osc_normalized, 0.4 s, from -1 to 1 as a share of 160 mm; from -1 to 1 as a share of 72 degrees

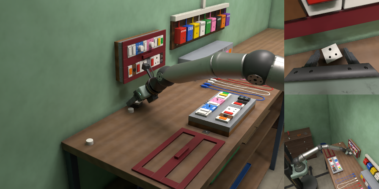R 911 -20 24, 73 -11 -67, -15 -99 0, 73. Base. Camera 199 909 546, 55 -74 -39, -81 -59 -1

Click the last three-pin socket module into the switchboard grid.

[0.003, -0.006, -0.002, 0.000, 0.000, 0.000, -0.34, 0.000, 0.000, 0.000]
